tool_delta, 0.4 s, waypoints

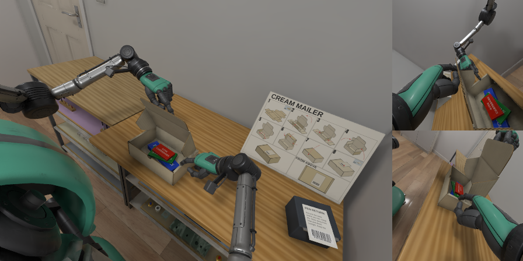R 77 527 405, -10 99 13, -66 -17 74, 0, tips 33 78 94, 30 118 118, 5 41 64, -10 37 59, -22 37 54. L -64 375 559, 36 92 -18, -70 39 60, 0, tips 33 -78 94, 29 -110 121, 5 -40 64, -10 -37 59, -22 -37 54. Base. Camera 1354, 9 62 78, 99 -14 0

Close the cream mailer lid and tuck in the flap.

R500498506504500500500t500500501i498486506m500500500r500500501l500500500 L568516535488493504500t500500500i500501501m500500500r500500501l500500500 B500500500
